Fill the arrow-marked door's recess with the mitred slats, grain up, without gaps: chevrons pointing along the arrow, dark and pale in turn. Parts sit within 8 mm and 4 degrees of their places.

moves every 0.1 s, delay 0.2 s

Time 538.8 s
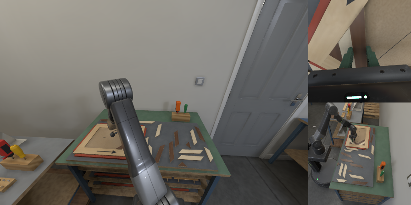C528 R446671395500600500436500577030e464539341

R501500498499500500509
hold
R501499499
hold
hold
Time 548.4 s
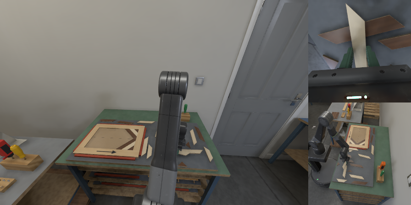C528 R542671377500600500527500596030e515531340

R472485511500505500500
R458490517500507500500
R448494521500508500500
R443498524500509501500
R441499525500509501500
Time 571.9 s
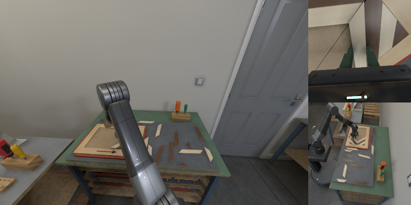C528 R437671397498600498565500424030e460541342

hold
hold
R501499499500500499510
R501499499500500499509
hold
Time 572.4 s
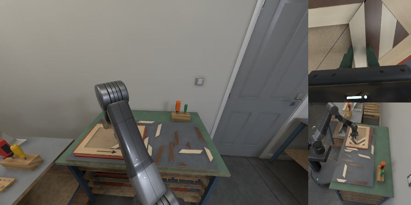C528 R437671397500600500565500424030e459542342

hold
hold
R501499499
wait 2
R508494498500498501500
R516488497500496501500
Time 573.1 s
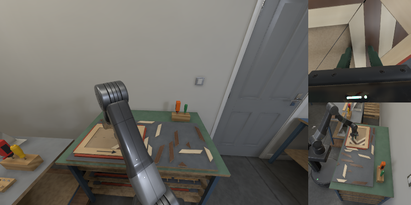C528 R437671397501600500565499424039e459542342

R529485495500494500500
R541487493500491500500
R553490491500488500500
R562493490500486500500
R565496490500486500500
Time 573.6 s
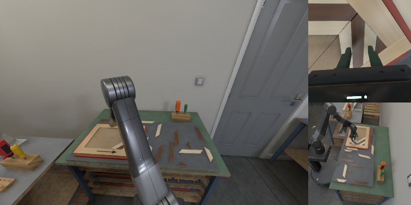C528 R458665394500600500577500436039e470534338

R565499489500486499500
R565500489500485499500
R565499490500485499500
R565499490500485499500
R565500489500485499500
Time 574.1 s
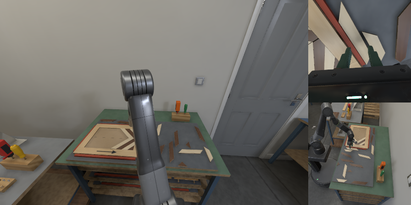C528 R489665388500600500590500456039e487529337

R565502489501486500500
R563504490500486499500
R557505491500487499500
R547506493500489499500
R534505494500493499500
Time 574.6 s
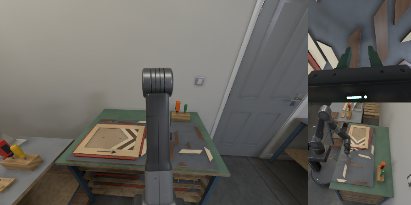C528 R522666382499600500598501481039e504528338

R521503496500495499500
R510501498
hold
hold
hold
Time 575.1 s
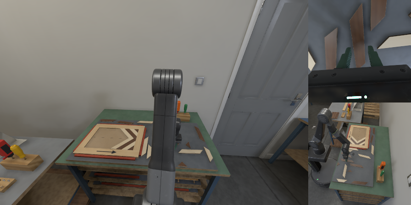C528 R532668381500600500599500489039e509529339

hold
hold
R499500500
R498500500
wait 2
R500499499
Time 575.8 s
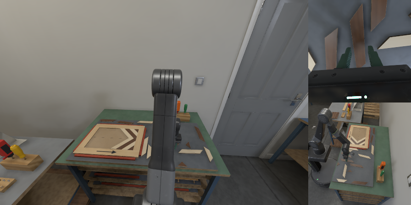C528 R532668381500600500599500489039e509530339

R500500499
R500507499
R500515499
R500515499
R500511499
R499507499
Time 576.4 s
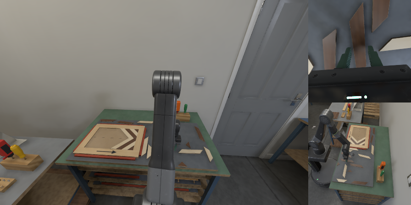C528 R532673381500600500599500489039e510532343

R499504500
hold
R500500499
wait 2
R500499499500500500461
hold
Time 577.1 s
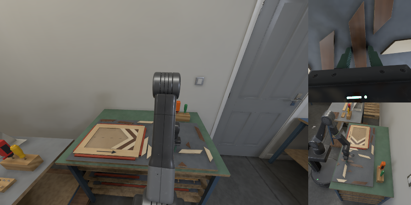C528 R531675381500600500599500489039e510534345

hold
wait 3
R500498499
R500491499
R498482499
R489479501500502500500
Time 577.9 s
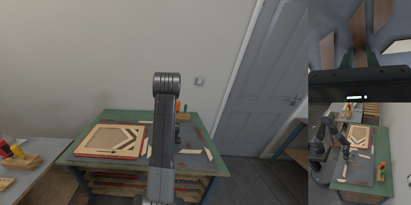C528 R532674381500600500599500489030e510533344

R478480502500505500500
R464485505500507500500
R453490506500509500500
R444495507500511500500
R440498508500512501500
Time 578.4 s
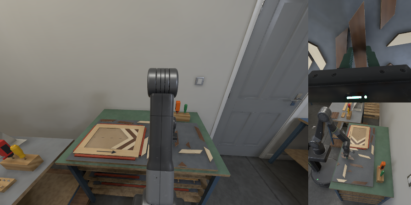C528 R520665383500600500598500481030e501528337

R438500508500512501500
R438500508500512501500
R438500508500513501500
R439500508500513501500
R439500509501512501500
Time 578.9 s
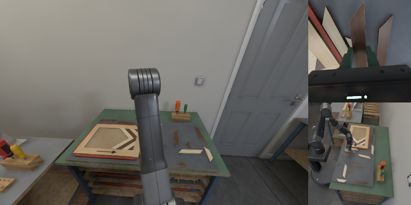C528 R485665388501600500590499457030e485529336

R438500509501512501500
R438499508500513501500
R439500508500513501500
R439501509500512501500
R440503509500512501500
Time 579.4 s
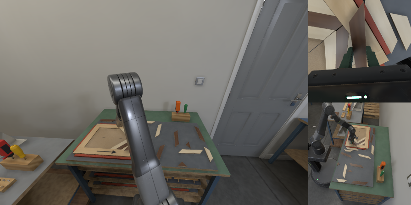C528 R452665394501600500578499437030e468534337

R447505507500511501500
R456506506500509501500
R469504504500506500500
R481502502501504500500
R492500500
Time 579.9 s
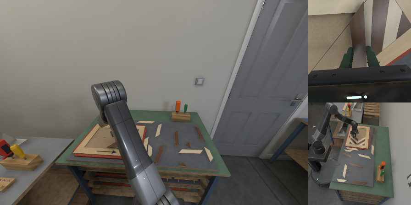C528 R427667398500600500566499425030e455543340

R498499500
hold
hold
hold
hold
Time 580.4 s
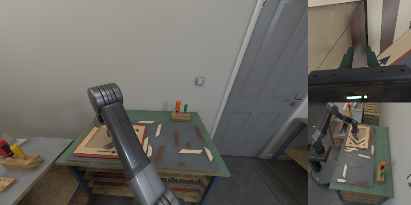C528 R424668399501600500564500423030e454543340

R502499499
hold
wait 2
R501503499
R501507499
R501509499
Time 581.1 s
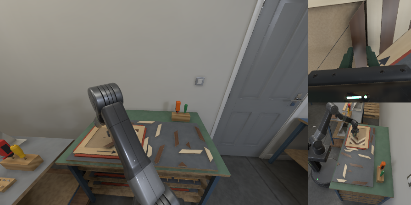C528 R424669399501600500564500423030e453544340

R501507499500500501500
R503503497
R505500496
R505499496
R503499497
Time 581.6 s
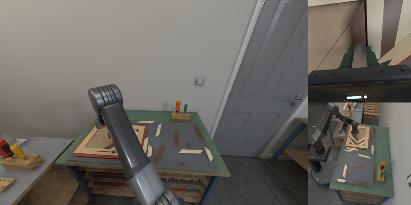C528 R425671398500600500564500423030e453545341

R502499498
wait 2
R502500498499500499510
R502500498499500499509
hold
R502499498500500500500
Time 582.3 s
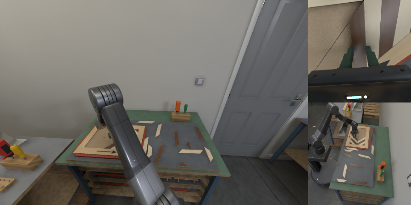C528 R425671398500600500564500423030e453544341

R501500499
hold
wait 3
R507493500500499500500
R516488502500498500500
R530486504500497500500
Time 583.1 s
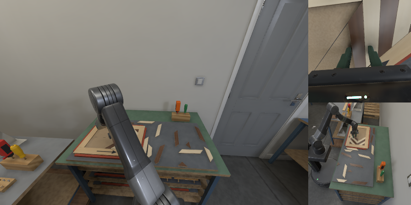C528 R428670398500600500565500424039e454544341

R541487506500495500500
R553489508500493500500
R561493509500492500500
R564497510500492500500
R564499510500492500500
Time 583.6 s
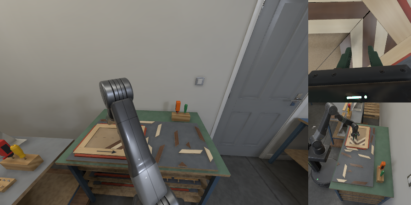C528 R453665401500600500573500432039e467537342

R564499510500491500500
R565499510501491499500
R565499510501492499500
R564499510500492499500
R564499510500492499500
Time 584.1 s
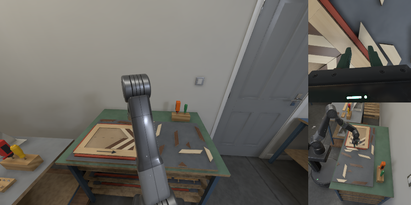C528 R484665406500600500582500443039e485535346

R564500510500492499500
R564500510500492500500
R564499511500491500500
R564499510500491499500
R564499510501492499500
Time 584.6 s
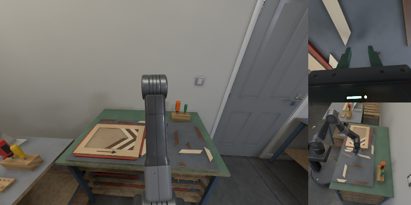C528 R518665411499600500590501457039e502537351

R564499510501492499500
R563499511500492499500
R563500510500492499500
R563500510500492499500
R563499510500492500500
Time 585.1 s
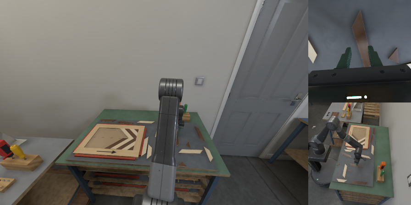C528 R553665416500600500596500471039e520544356

R563500510500492500500
R564502510501491499500
R562503510501491499500
R555504509500493499500
R545505507500495499500
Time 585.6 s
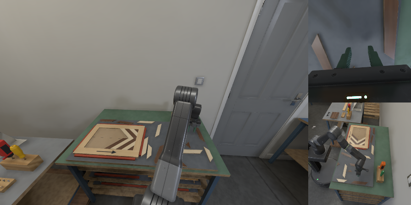C528 R590666422499600500599501489039e539556361

R531504505500496499500
R519502503501497500500
R508500501
R502499500
R499499499500500499500
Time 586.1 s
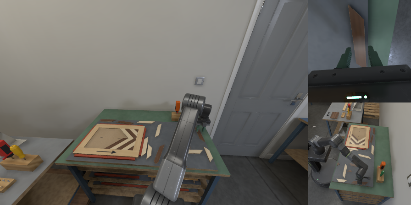C528 R603668424499600500600501494039e548565363

hold
R499501499
R499507500
R498514500
R498515499
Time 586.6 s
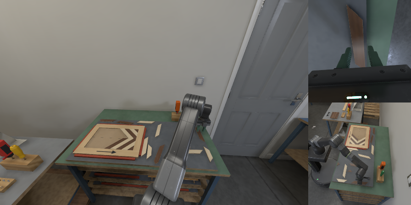C528 R603669424500600500600500494039e548566364

R498511499
R499506499
R499503499
R499501499
hold
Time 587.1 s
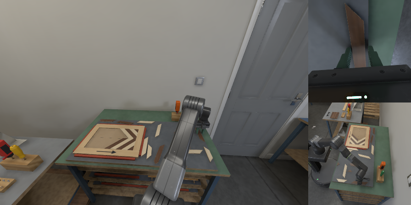C528 R603675424500600500600500494039e549568365

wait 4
R498499499
hold
R498498499
hold
hold
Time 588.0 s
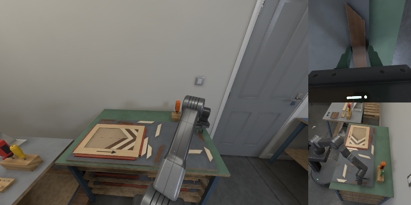C528 R602675424500600500600500494039e548568365

R499499500500500500461
hold
hold
hold
hold
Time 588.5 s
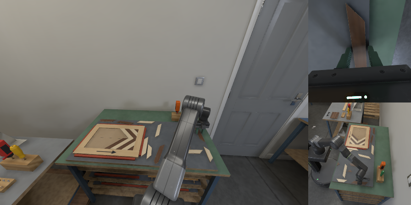C528 R602675424500600500600500494033e548568365

hold
R499498499
R499489499
R497480499
R488476499500499500500
R476478499500497500500
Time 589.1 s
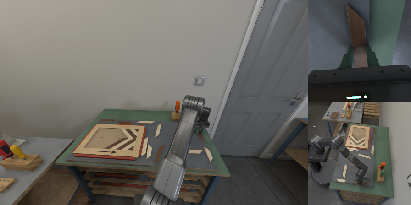C528 R602672424500600500600500494030e547566364

R460483499500495500500
R447489499500494500500
R438494499500493500500
R434497499501492500500
R433499498501491500500
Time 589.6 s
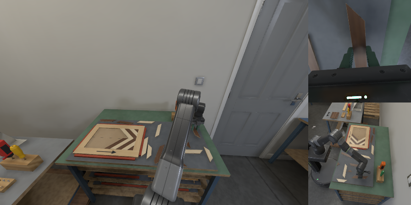C528 R583664424500600500600500502030e534554361

R433499498501491500500
R432499499500492501500
R432499499500492501500
R433499499500492501500
R433499499501492501500
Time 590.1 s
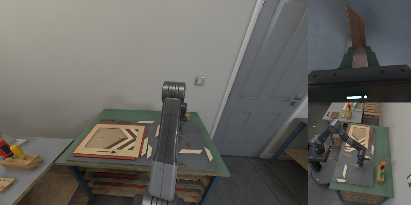C528 R544664425500600501598500519030e515545359

R433499498501492500500
R433499498501491500500
R433499499500491501500
R433499499500492501500
R433500499501492501500
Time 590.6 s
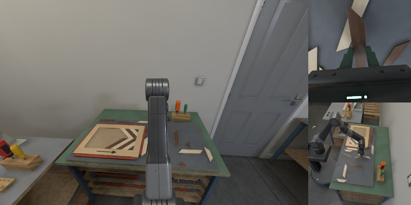C528 R508663425500600502594499534030e496542357

R433499498501492501500
R433499498500492501500
R433499499500492501500
R434499499501492501500
R434500499501491501500
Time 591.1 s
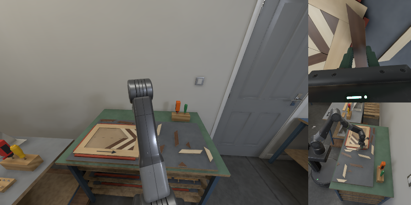C528 R471663426499600503588500548030e478543355

R434501499501491501500
R435503499500492501500
R442504498500493501500
R452505498501494501500
R467504499501496501500
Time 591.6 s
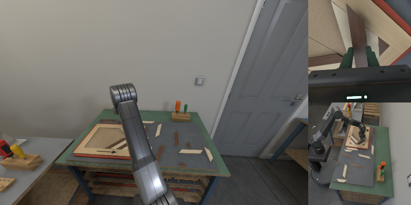C528 R437665426498600503579500561030e461550354

R480502499500497501500
R491500499
hold
hold
hold
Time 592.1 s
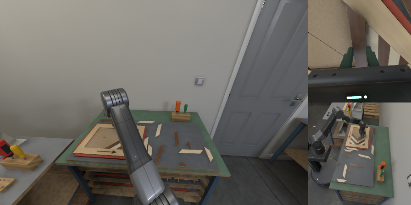C528 R426667426497600503576500564030e456553354

hold
hold
R502499499
hold
R502499499
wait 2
R500503500
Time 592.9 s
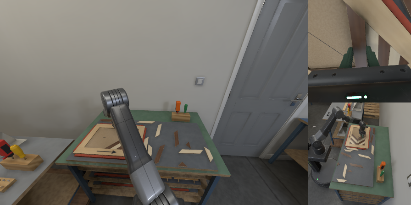C528 R427667426497600503576500564030e456553354

R500507500
R500509500
R501507499
R503504498
R506501497
R506499497
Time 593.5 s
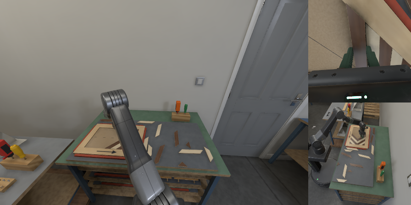C528 R426671426497600503576500564030e455555355

R505498497
R503499498499500499500
R502501498498500498500
R502502498497500497500
hold
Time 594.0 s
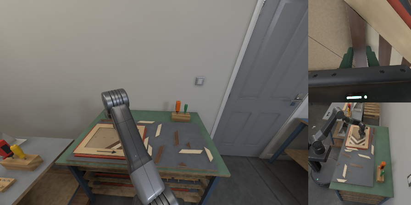C528 R428671425497600503576500564030e456555355

R502500498498501498500
hold
hold
R503499498500500500510
R503499498500500500509
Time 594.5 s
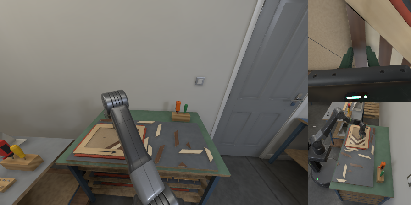C528 R428671425500600500576500564030e455556356

hold
hold
hold
hold
hold
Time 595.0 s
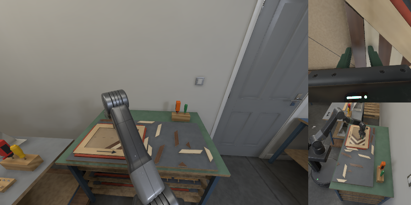C528 R429671425500600500576500564039e455556356

hold
R507494500500503500500
R516488502500505500500
R530485504500509500500
R542486506500513500500
R554490507500517500500
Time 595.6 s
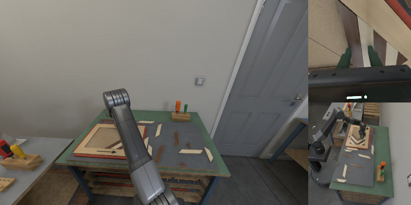C528 R438667426500600500583500556039e459553356

R561493508500520500500
R565496509500521500500
R566498509500521499500
R566499509500521499500
R566500509500521500500
